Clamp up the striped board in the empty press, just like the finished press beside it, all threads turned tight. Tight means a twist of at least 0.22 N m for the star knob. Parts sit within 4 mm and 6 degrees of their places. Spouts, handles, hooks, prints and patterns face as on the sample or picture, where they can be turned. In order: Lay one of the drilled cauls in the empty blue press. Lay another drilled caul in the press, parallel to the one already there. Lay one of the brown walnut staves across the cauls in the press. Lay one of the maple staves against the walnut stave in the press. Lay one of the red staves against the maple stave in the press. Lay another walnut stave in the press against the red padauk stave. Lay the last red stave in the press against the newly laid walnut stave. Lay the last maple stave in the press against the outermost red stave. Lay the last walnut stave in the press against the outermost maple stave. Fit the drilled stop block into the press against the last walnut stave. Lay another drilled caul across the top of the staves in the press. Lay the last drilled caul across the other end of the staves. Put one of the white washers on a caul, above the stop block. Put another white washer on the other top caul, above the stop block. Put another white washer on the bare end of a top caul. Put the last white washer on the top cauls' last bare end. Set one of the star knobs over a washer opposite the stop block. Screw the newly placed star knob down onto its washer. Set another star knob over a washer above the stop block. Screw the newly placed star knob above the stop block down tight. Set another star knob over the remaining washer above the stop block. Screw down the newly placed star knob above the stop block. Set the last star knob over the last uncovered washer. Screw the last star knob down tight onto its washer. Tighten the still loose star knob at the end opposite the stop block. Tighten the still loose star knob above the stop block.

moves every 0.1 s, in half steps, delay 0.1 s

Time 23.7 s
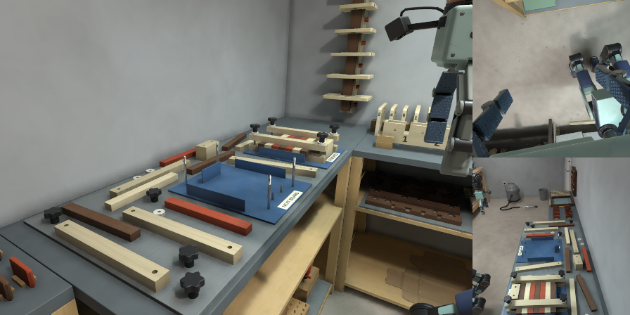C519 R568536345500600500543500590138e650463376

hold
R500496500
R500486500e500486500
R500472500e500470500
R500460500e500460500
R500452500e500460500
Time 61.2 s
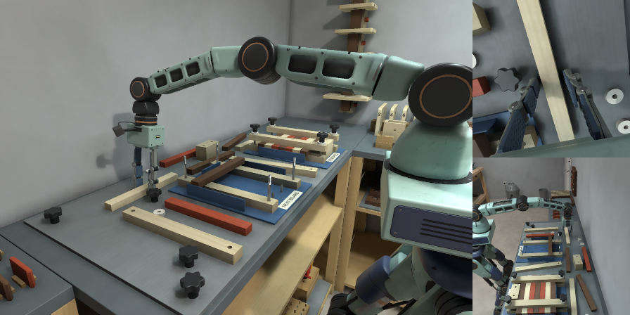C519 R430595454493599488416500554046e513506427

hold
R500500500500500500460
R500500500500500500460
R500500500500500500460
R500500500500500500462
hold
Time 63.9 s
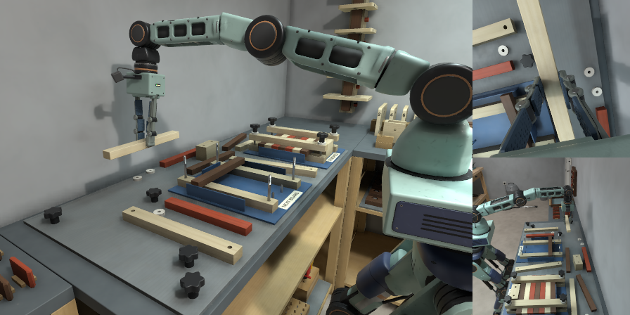C519 R433559459493599489416500554029e518495431

B496472501
B496469501
B495467500
B495465500
B495464500
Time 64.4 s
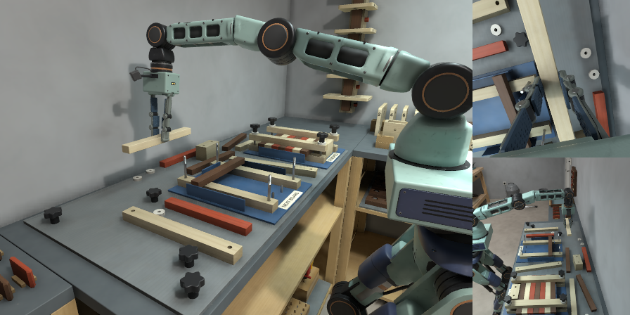C519 R442560473493599489416500553029e528495445

R500500500 B495463500
B495463500
B495463501
B495464501
B496466500
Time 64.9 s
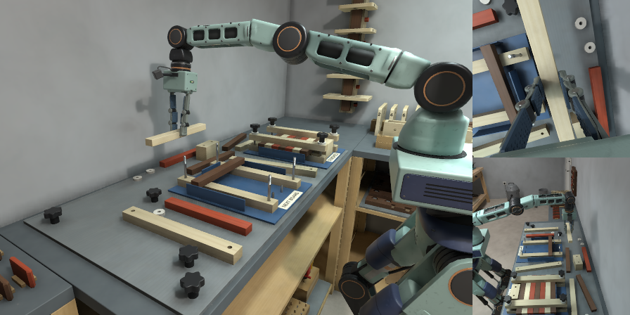C519 R453560490493599488415500553029e539495462

B496467500
B496469500
B496472500
B496475501
B497479501
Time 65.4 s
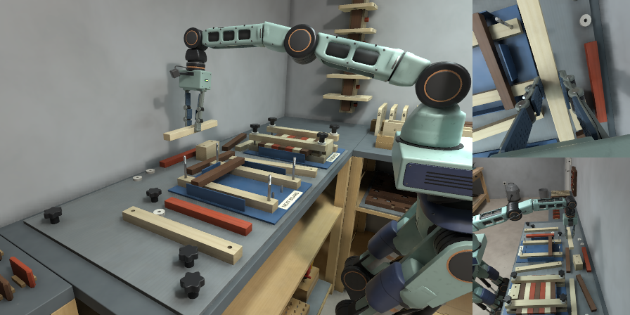C519 R462560504493599488415500553029e546495474

B498482500
B498486500
B499491500
B500496500
hold
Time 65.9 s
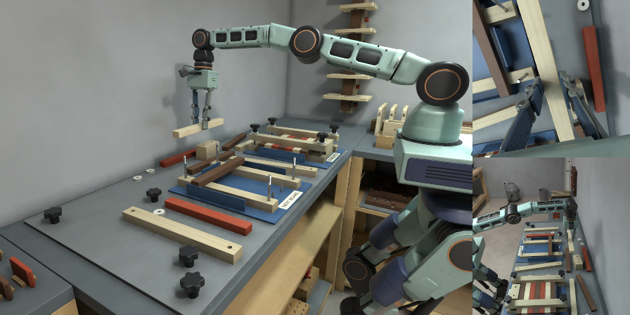C519 R467560511493599488415500553029e551495482

hold
hold
hold
R510498483
R523498462
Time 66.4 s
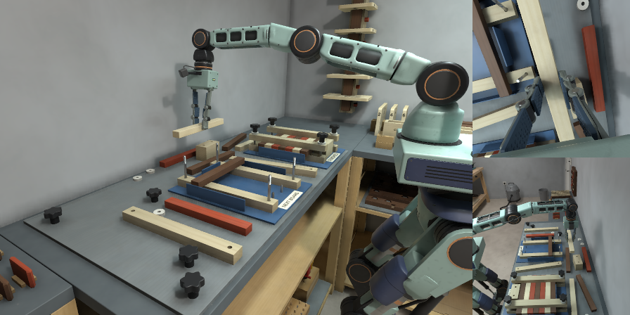C519 R467560511493599489415500553029e551495482

R539498442
R548506428
R554514418
R557520413499502498500
R557528413
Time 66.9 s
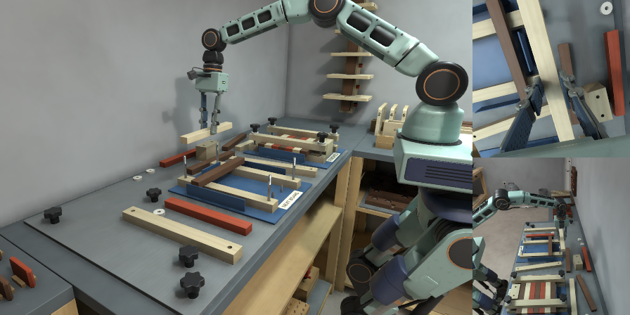C519 R478562493492599489416499554029e566463475

R557534413
R556540416
R553542419
R544542434
R530538457499500498500
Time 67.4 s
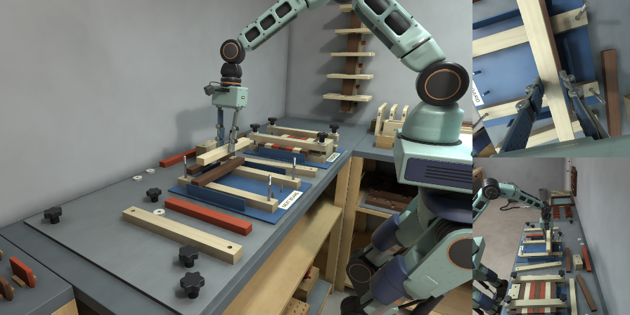C519 R493572470492599489416499554029e571454467

R517536478
R505534491
R501524497
hold
hold
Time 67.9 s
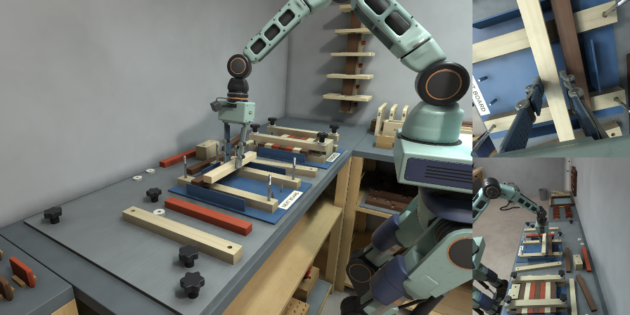C519 R496580466493599489416500554029e569455467

hold
R498510501
R498522501
R498528501
R496526502
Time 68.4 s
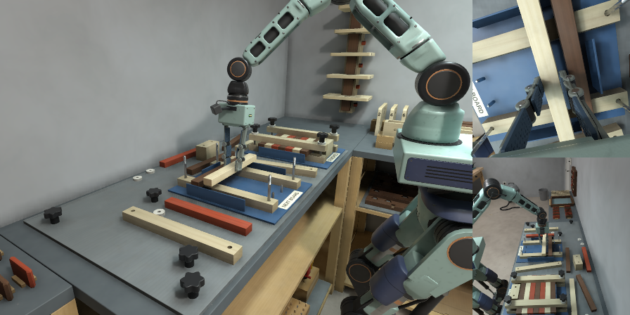C519 R496583466493599489416500554029e568457468

R490516507
R481506512
R482502514
R489504509
R493504505
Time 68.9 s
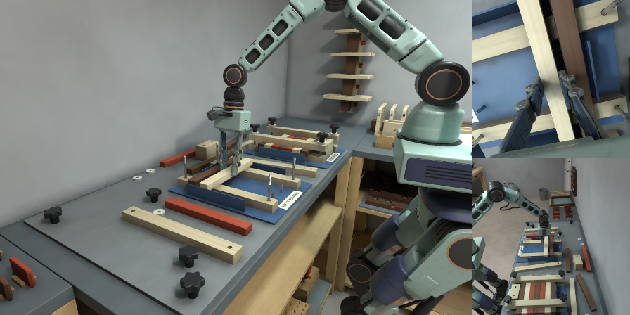C519 R493587468493599489416500554029e565461469

R499502503500502500500
hold
hold
R500504500500500500510
R500504500500500500506
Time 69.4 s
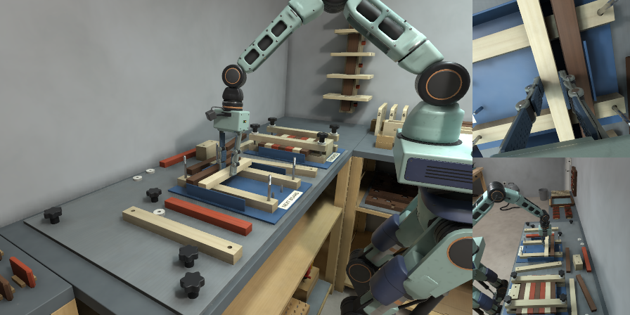C519 R492587468493599489416500555029e565461469

hold
hold
R500498500
R500482500
R499460498
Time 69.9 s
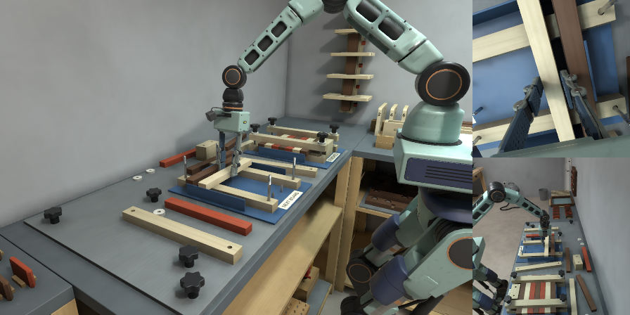C519 R492587468493599489416500555035e565461470

R496454491500508500500
R495462478500516500500
R491476469501526497500
R490488461503534497500
R488494455503538497500
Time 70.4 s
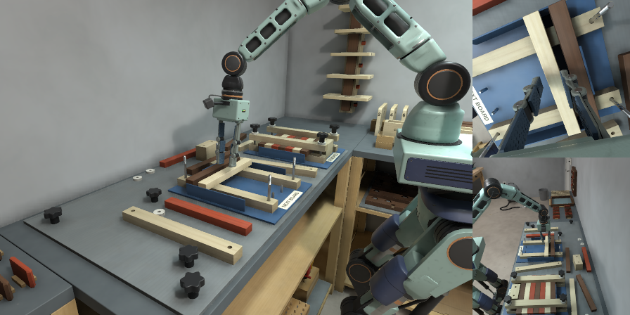C519 R491577463492599490426500567035e567456462

R488496455503538497500
R488496457502538499500
R488498455501538497500
R488498455501538497500
R488500457501538497500
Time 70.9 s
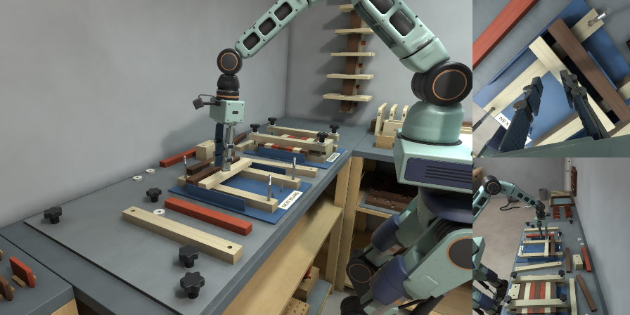C519 R487576451492600496454500589035e564455450

R490500456501538497500
R489500455501538497500
R488502455500538496500
R488502457500538496500
R488502457501538497500
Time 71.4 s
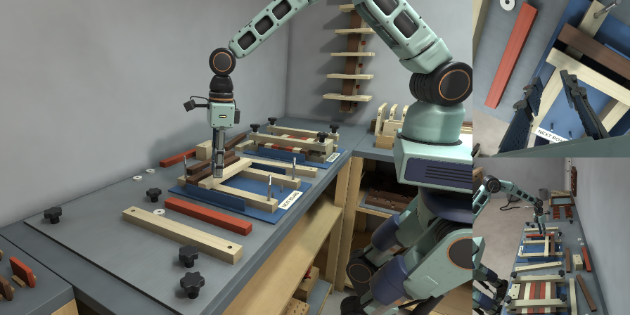C519 R484576440494600499486500599035e562457441

R488502455501538497500
R488504455500538496500
R488506457498538496500
R490508456499538498500
R490508456499538498500
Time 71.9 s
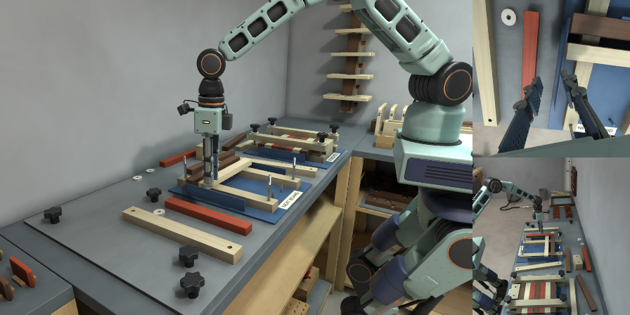C519 R481577428497600501522500597035e558462431

R488510455499536498500
R489512459499534498500
R493518468497526499500
R495522483497516499500
R497516493
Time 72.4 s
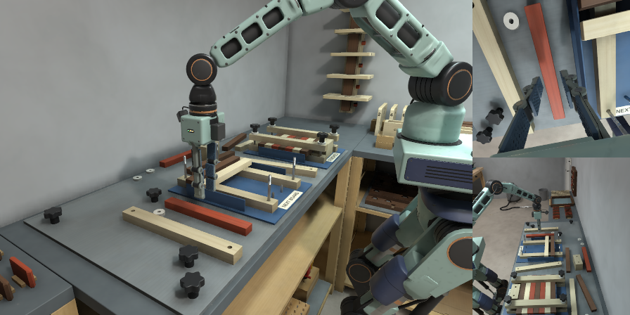C519 R479581417500600501553500585035e555469423

R499506498500502500500
hold
hold
R500518500500498500511
R502536499
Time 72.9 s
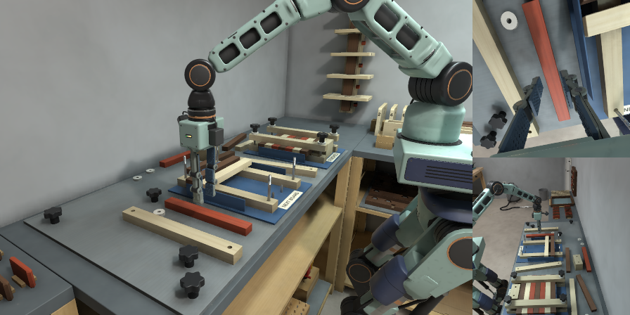C519 R478583416500600500555500584035e555469423

R500548500
R500548500
R500540500
R500526500
R500514500
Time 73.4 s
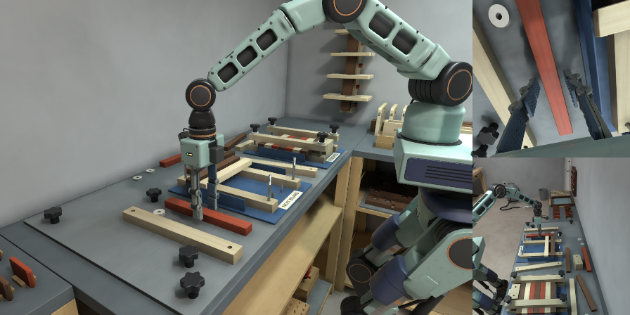C519 R478595416500600501554499584046e551476422

hold
hold
hold
R500498500500500500460
R500500500500500500460
R500500500500500500460
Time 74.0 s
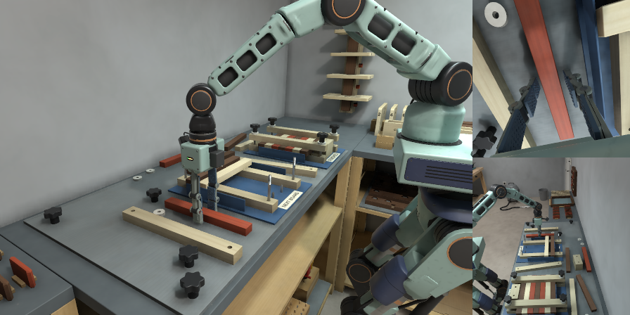C519 R478596416500600500554500584041e551476422

R500500500500500500465
hold
hold
R501488502500498500500
R502466506500496500500
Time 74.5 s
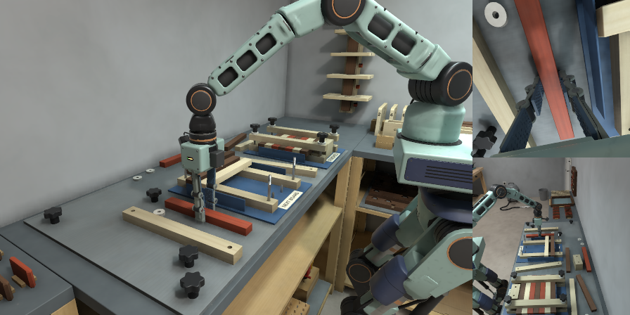C519 R478596416500600500554500584029e551475422

R508438514500486500500
R515414526500474500500
R518400533500466500500
R520396537499464498500
R520414537501464497500
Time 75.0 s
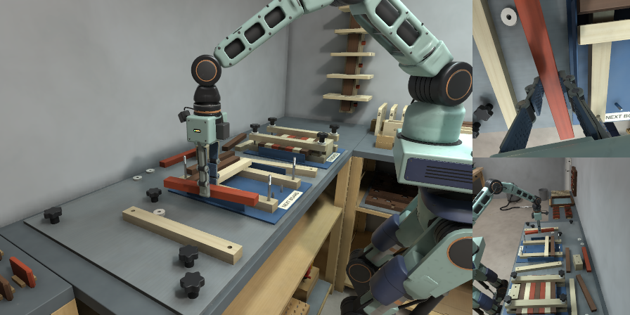C519 R482575422499600500535500594029e560460429

R522442536501462497500
R521472534501464497500
R520490537500464500500
R520500537500462500500
R521506539500462500500
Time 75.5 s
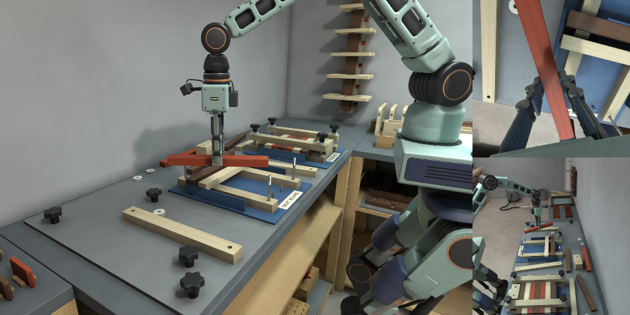C519 R487564431500600500504500600029e565454435

R520512537500462500500
R521512539500462500500e510490519
R523512538500462500500
R523512538502462499500
R521512539502462499500
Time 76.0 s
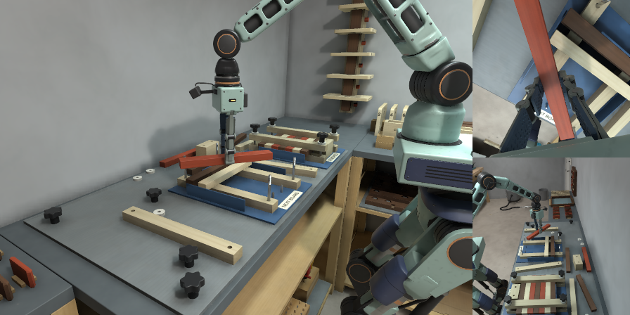C519 R494567443500600500464500593029e569450443

R520512537499462498500
R520514537500462500500
R522516536500462500500
R522516536500462500500
R521518539500462500500
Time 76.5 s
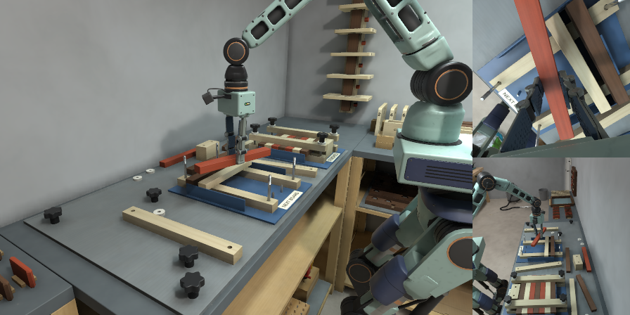C519 R499571453500600500433500574029e571449451

R519520535500466500500
R516524528500472500500
R510528518502482499500
R503532507
R501526502
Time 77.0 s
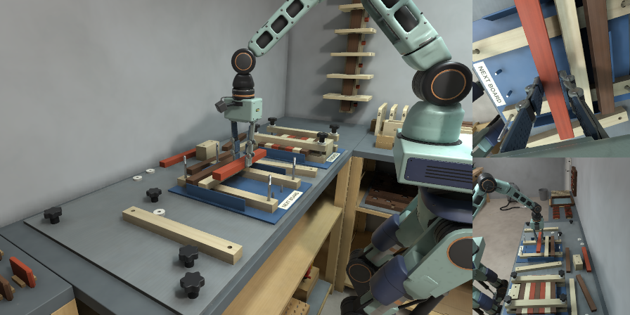C519 R503577460500600500416500555029e571450456

R500512500500500500500
hold
hold
R498510501
R494520502
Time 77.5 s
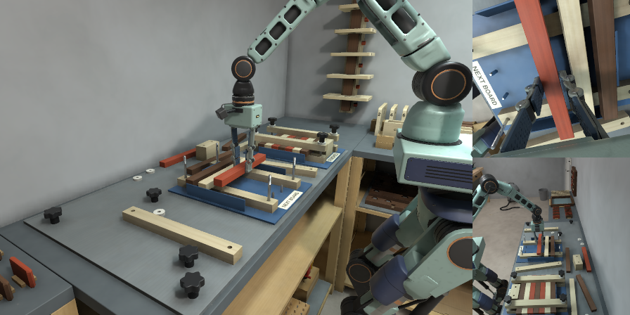C519 R503581460500600500416500554029e569452456

R493526505498500501500
R492524506
R486516508
R481506510
R483504511
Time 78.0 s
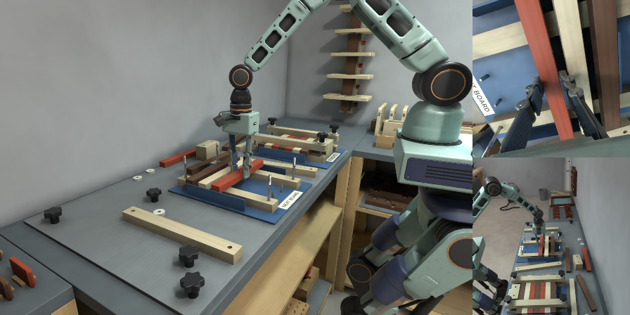C519 R501587462500600500416500554029e564457458

R487506510
R493504505
hold
hold
R500502500500500500510
